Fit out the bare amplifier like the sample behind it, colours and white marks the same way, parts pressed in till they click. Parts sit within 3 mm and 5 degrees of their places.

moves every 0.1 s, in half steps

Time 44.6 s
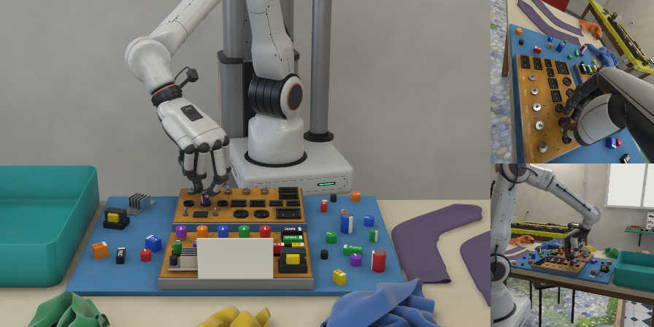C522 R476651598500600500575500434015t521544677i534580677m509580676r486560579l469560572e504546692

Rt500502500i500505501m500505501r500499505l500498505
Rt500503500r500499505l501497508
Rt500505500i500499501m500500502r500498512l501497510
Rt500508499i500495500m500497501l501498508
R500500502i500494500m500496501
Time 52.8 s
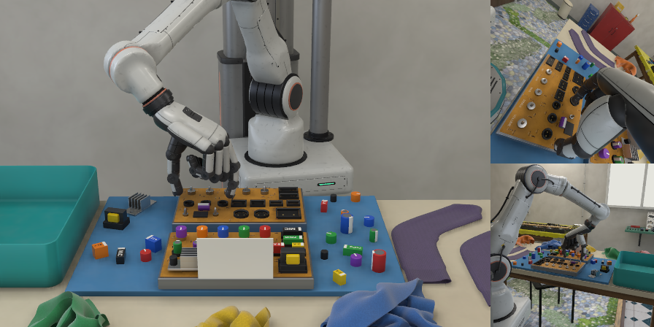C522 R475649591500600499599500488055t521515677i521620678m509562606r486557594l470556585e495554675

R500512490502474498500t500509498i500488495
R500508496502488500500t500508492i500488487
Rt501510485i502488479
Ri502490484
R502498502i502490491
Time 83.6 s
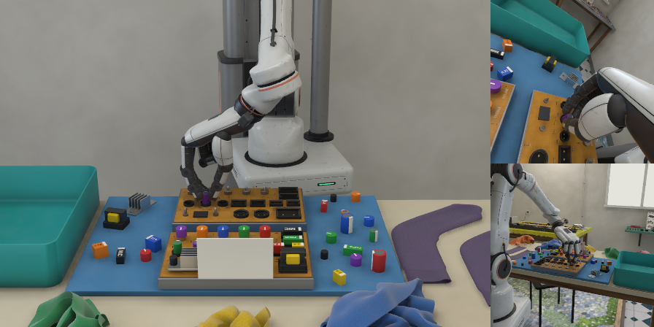C522 R477653598496600500408496539004t521554676i534580678m509579678r486561580l469559572e517547684

hold
R500500500500506500500t503523491i497486495m499489495
R500502500500512500500t503525491
R500508502m499488495
R500514502t503524491i496485494
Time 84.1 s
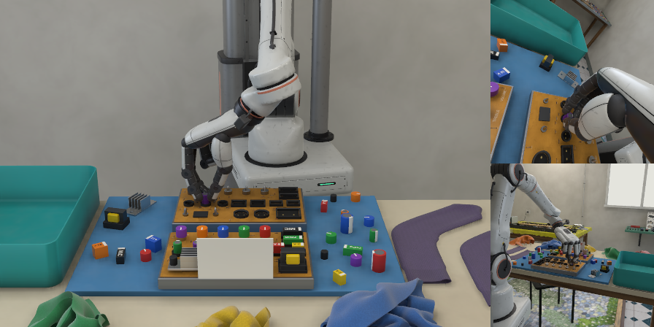C522 R477654598496600500410496543002t521556676i535581678m508577677r486561580l469559572e516548682

R500514502
R500518504
Ri496484494m500492496
Rt503525490i497487495m500491495
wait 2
R498506502
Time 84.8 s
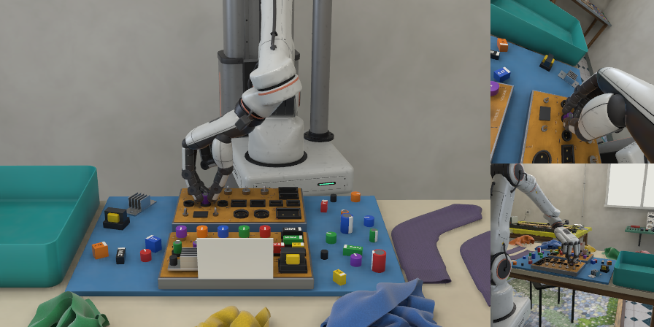C522 R477654598496600500410496543001t521556676i535581678m508576676r486561580l469559572e516548682

R498500502
R498500502
R498500502
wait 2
R498498502t501512496i498493498m500495498
Rt500501500i500499500m500499500
R498496502t500499500i500501500m500501500
R498492500t500499500i500502500m500502500
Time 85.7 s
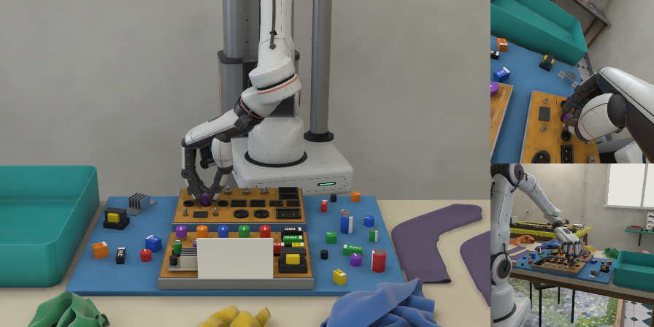C522 R477654598496600501410496543005t521554677i535582679m508577677r486561580l469559572e516548682

R494470492500502500500t500499499i500502499m500503499
R487448478500504500500t500498499i500502499m500503499
R466456443498510498500t500491500i499508500m500509500r500497504l501498503
R447478408500516498500t500490500i499507500m500510501r500495505l501497505
R441494396502516498500r500498508l501497508
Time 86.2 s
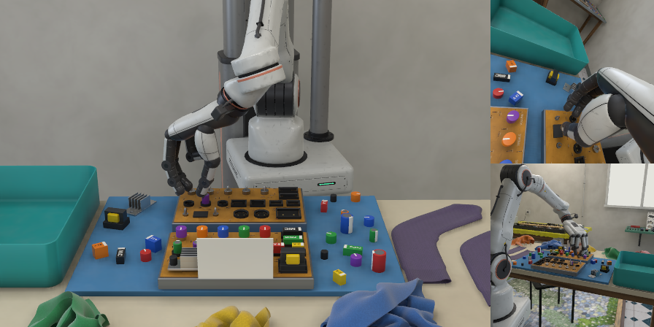C522 R468645583497600501414497552023t521545676i534590678m508589677r486557584l469557576e514552672

R443498398500516498500t500497501m501503501r500499505
R449500412496514498500t500499501r500500504
R453502422496512498500r500500503l500500502
R456500427496512498500r500500503l500500503
R462512433496510500500r500500503
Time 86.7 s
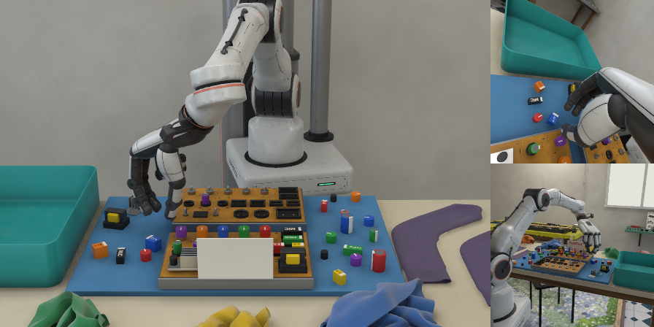C522 R455646560500600501422499563026t521543677i534591678m509590678r486557591l469556583e506572646

R466526441498508500500r500500503l501500502
R470536447498508500500r500500503l501500502
R479540465r500500502
R491538484496502500500
R498520494
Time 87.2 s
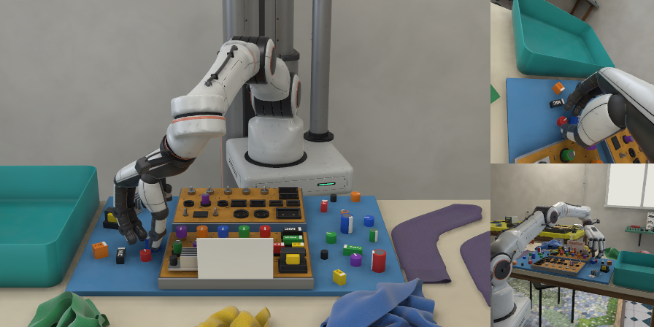C522 R450656551500600501426500567026t521543677i534591678m509590678r486557594l470556585e501591633

R500504498
R502498502
hold
hold
R502510500
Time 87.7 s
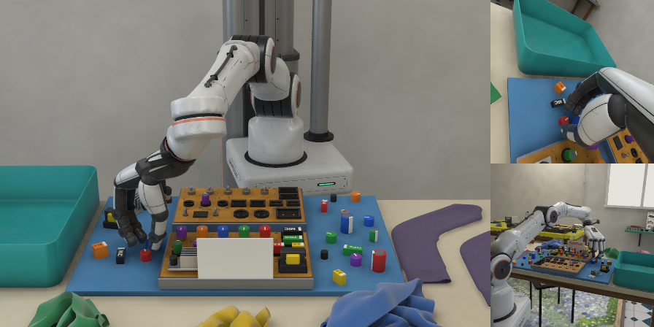C522 R450656550500600500425500567026t521543677i534591678m509590678r486557594l470556585e501591633

R502522500
R502524502
R500514502
hold
hold
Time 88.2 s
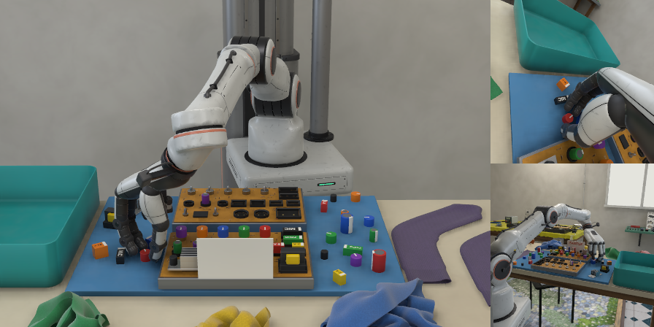C522 R450661550500600500425500567026t521543677i534591678m509590678r486557594l470556585e501591633

hold
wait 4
R502500504t500506500i500496501m500495500
hold
R500500502t500506500i500495500m500495500
Rt500505500i500493500m500495500
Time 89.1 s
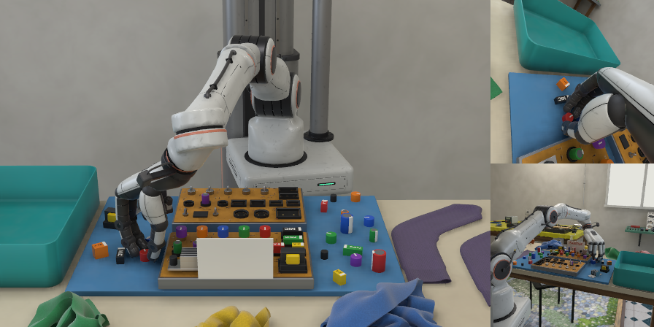C522 R450661550500600500425500567016t521549677i534586678m509585678r486557594l470556585e501591633

Rt500505500i500493500m500495500
Rt500500499i499494500m499500500
R502498502t501512496i498495497m499495497r500500498l500500498
R502494502t502523492i498491496m499490495r500500496l501500496
R504470504500496500500t503524492r500500496
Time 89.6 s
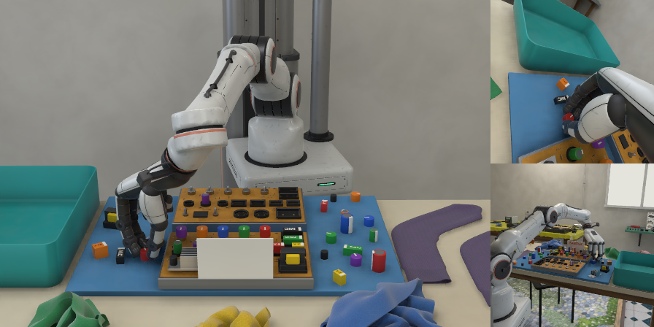C522 R450660551500600500425500566011t521551676i534583678m509583678r486557591l470556582e501591633

R506446508500492500500t503521493r500500496l501501496
R515444518500480500500t502521492i497489496m500489495r500500496l501501496
R523454527500468500500t502521493r500500496
R529460533500462500500t502524491i497487495m499488494r500501496l500501497
R533470537500456500500t503527490i497486495m499486494r500501496l500501497
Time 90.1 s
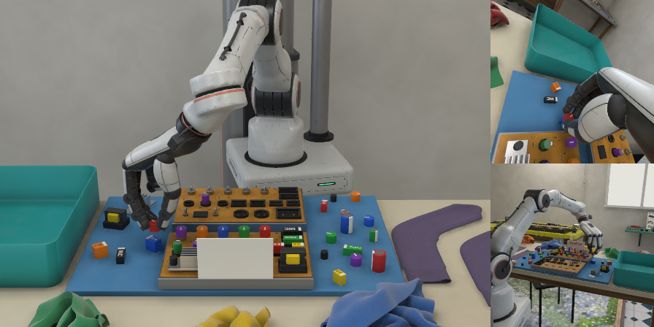C522 R455648556500600500410500544010t521552676i534582678m508583677r486557585l470557577e506573645

R535482541500452500500t503528489r500501496l500501497
R540490547500446502500r500501496l500501497
R544494549498442500500l500501497
R546494551498440500500r499502498
R544496551500440500500
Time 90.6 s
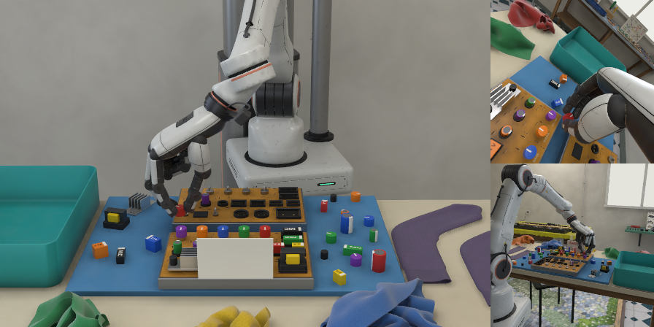C522 R467646569500600500401500490010t522552676i534583678m509583678r486559580l469559573e513552672

R544498551500440500500
R544498549500440500500i497485494r500502499
R542496549500440498500
R542496551500438498500
R542496551498438498500
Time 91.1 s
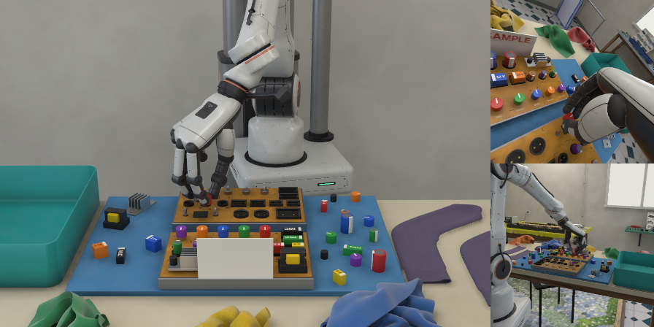C522 R479646582500600501423500436009t521552676i534582678m509583678r486561580l469559572e516544700

R542496551498440498500
R540498545500444498500
R533498539500450498500
R531498535500454498500t502527490l500501500
R527496533500458498500
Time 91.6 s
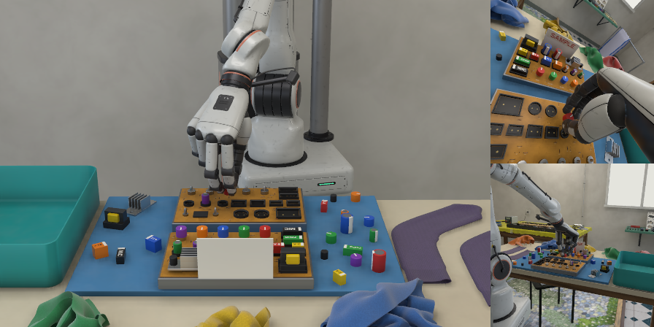C522 R489646593499600500463499407010t521552676i534582678m509583678r486561579l469559572e520544719

R527498531502460498500
R525498529502462496500
R527498529502460496500
R529498531502458496500
R531498533502456498500
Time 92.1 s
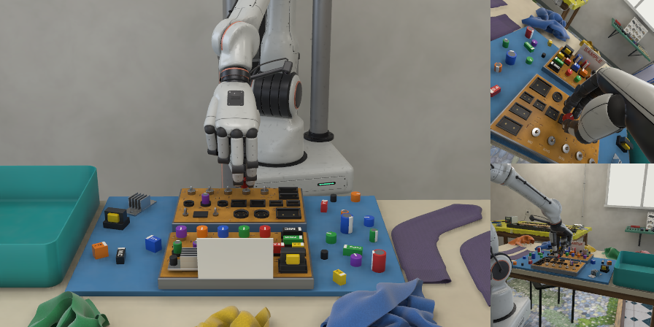C522 R497646602499600500502500400010t521552676i534582678m509583678r486561579l469560572e523545726

R533498535502454498500
R535498537500450496500
R535500539500448496500
R531508531502456496500
R521516519504470496500
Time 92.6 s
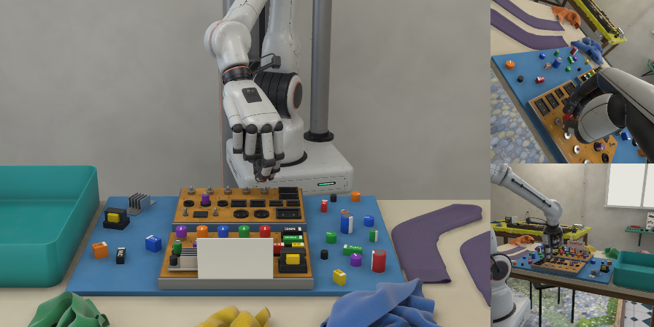C522 R506648612499600499544500410010t521552676i534582678m509583678r486561579l469560572e526546729

R510518510504484496500
hold
hold
Rt501521493i498489496m500489495r499501499
Rt500518494i498490497
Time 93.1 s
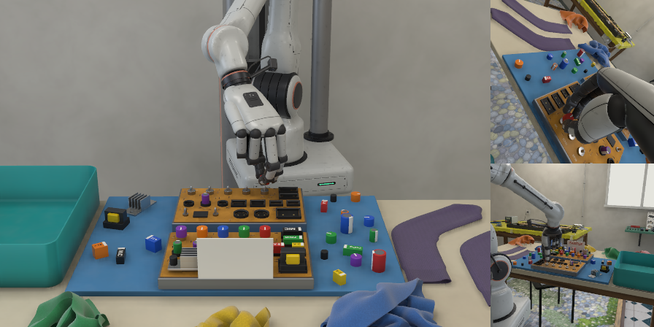C522 R507649613500600501547500412010t521552676i534582678m509583678r486561579l469560572e525545727

hold
Rt501519494m499490496
R500500498
hold
hold
hold
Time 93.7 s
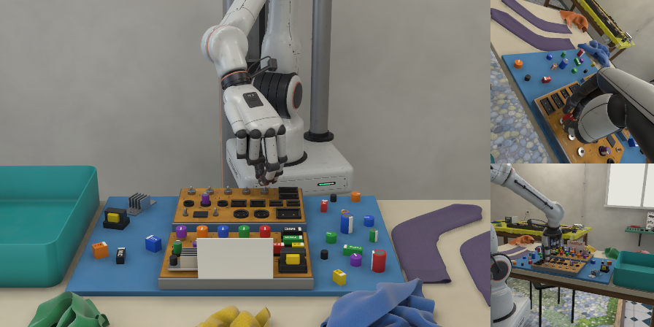C522 R507649612500600501547500412010t521551676i534582678m508583678r485562579l469560572e525545726

R498510502494500500500
R498518504492500500500
R500516504494500500500t501521493i497490496m500489495
R500510502t501519493m500490495
Ri498490496
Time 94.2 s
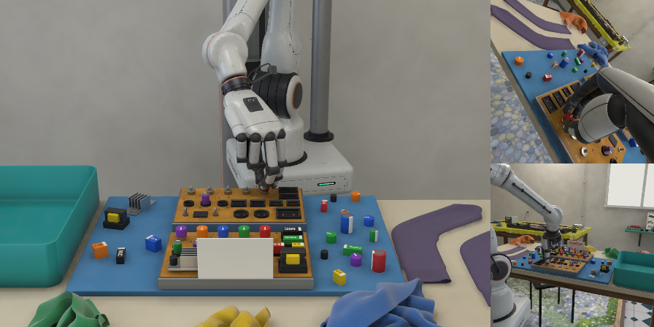C522 R507653613500600496547497412010t520551676i533582678m509583678r485562579l469560572e525546727

hold
R500500500
hold
R500502500
R500508502
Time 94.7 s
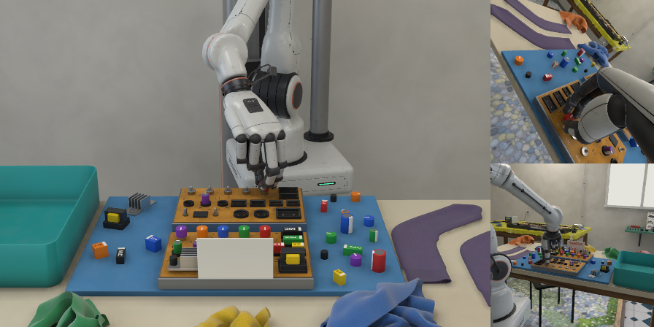C522 R507653613500600496547497412010t520551676i534582678m509583677r485562579l469560572e525545727

R500514502
R500516502t502521493m500489495
R500518502t502524492i497489496m500488495
R500518502t503527491i497488496m500487495
Rt503528489i497487495m499487494
Rt504529489
hold
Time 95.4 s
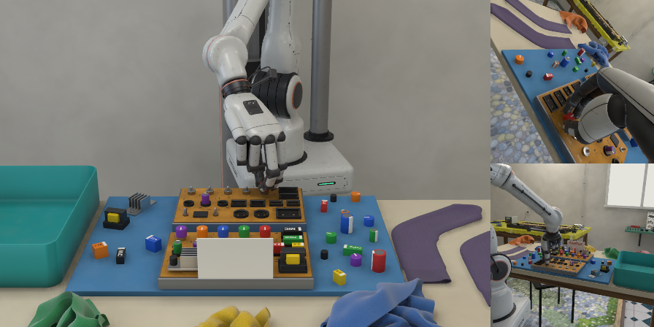C522 R507654613500600496547496412009t520551676i534581677m508582677r485562579l469560572e525545726

R498514502t503522493i498491497m500490497
R498506500t501507498i499497499m500497499
R500498500t500499500i500501500m501500500
R500496500t500499500i500501500m500501500
R500494500t500498500i500501500m500501500
R506474498500496500500t500498500i500502500m500502500
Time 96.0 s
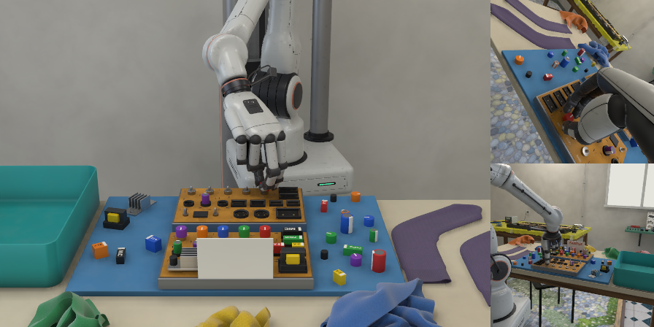C522 R507653613500600497547497412014t521549676i534584678m509585678r485562579l469560572e525546726

R514454496500488500500m500502499
R536458487502470500500t500498500r500499501l500499501
R559474478504454500500i500502500m500501500r500498506l501497504
R569490476504446500500t501498500m500501501r500498505l501497508
R573498476502444500500r500498509l501498505
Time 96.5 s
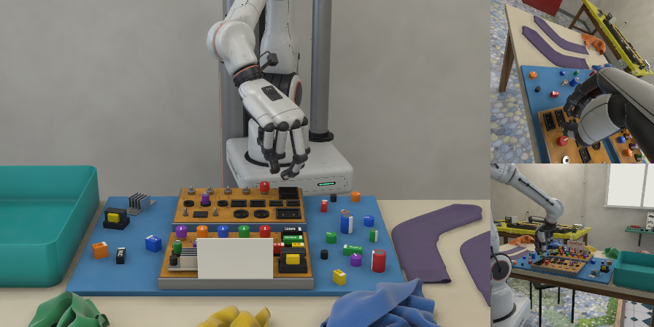C522 R519645609500600498573499432020t520546676i534586678m509587677r486559584l469557576e521544721

R573504476502444498500r500499506l502497505
R573508476502444498500i500501500r500501505l501498504
R565524478502450498500r500500503l501499505
R553538482502460498500r500500503l500500502
R534544489502474498500l500501502
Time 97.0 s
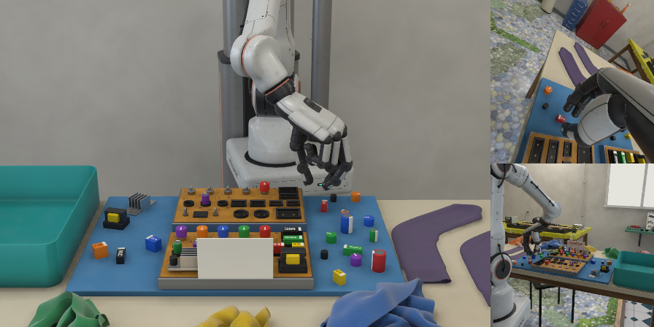C522 R537650603499600500596501473021t521545676i534588678m509587678r486559592l470555584e516544701

R516538495500488498500r500499502
R504522500
Rr500499501
R498500500500500498500l501500500
hold
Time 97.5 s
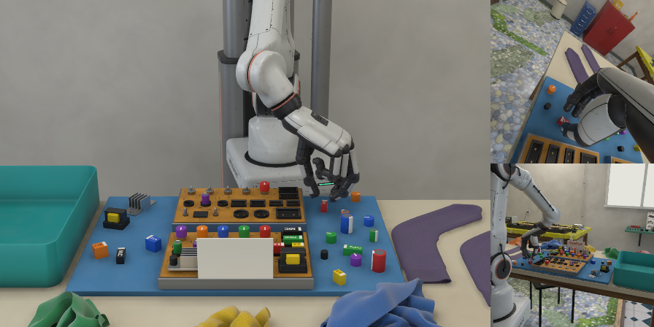C522 R539655602500600500598500479021t521545676i534588678m509587678r486557594l469555585e516545696

hold
R500510502
R500520502
R500520502
R500512502
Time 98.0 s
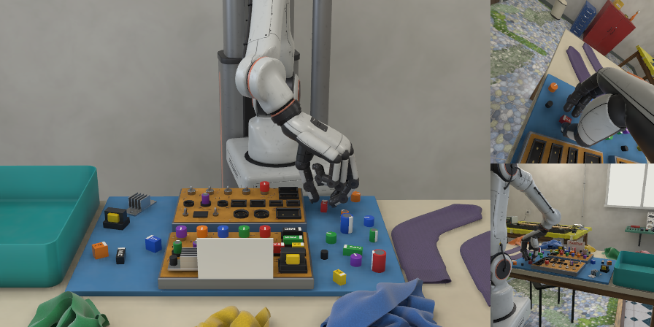C522 R539659602500600501598500479021t521545676i534588678m509587678r486557594l470555585e516545694

hold
hold
hold
R500502500t500504500i500496500m500495500
R500504500
Rt500504500i499496500m500495500
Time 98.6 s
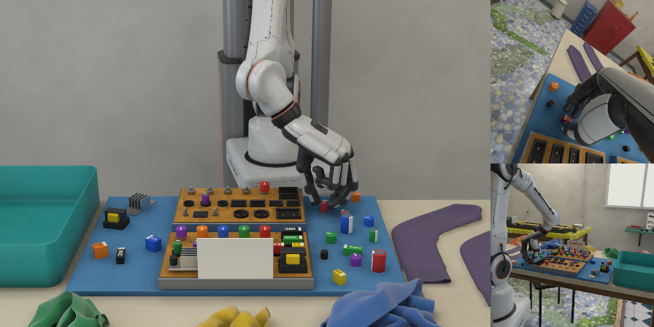C522 R539660602500600500598500479015t521548676i534585678m509584678r486557594l470555585e516545693

Rt500504500i499496500m500495500
Rt500504500i500496500m500495500
Rt500499500i500496500m500499500
Rt500504499i500499500m500498499
R498496502500502500500t501511496i499497498m500495497r500500497l500501497
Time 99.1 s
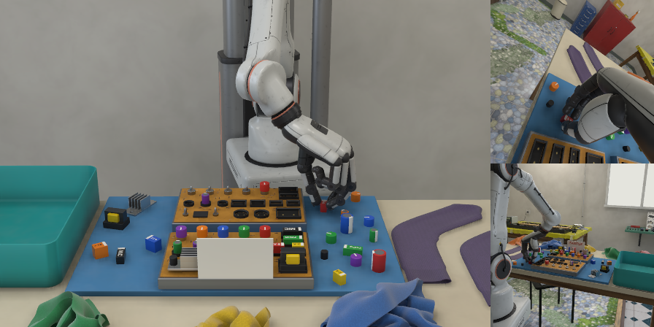C522 R539660602500600500598500479011t521549677i534581678m509580678r486557594l470555585e516545693

R494474500500506500500t502519494i498494497m499492496r500500496l501500496
R490452498500514500500t502519494i498492497m499492496r500500496l501501496
R478446497500532500500m499492496r500500496l501501496
R466456497500550500500r500500496
R460472495500560500500r500501496l501501497
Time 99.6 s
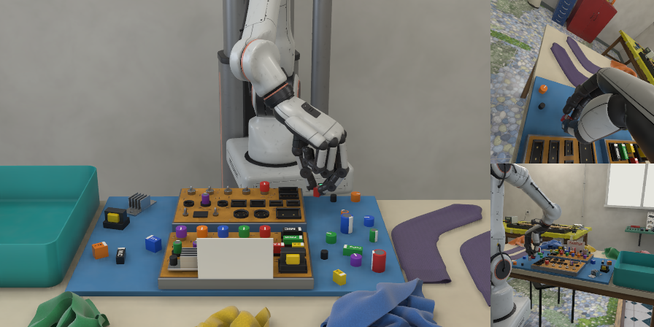C522 R534649601500600501589500455008t522552676i533582678m509580677r486557587l470557579e517544704

R460486495500560500500t501517494r500501496l500501497
R460492493498562500500
R460496493498562502500r500501496l500501497
R462498495500560502500
R460500495498560502500r500501497l500501497
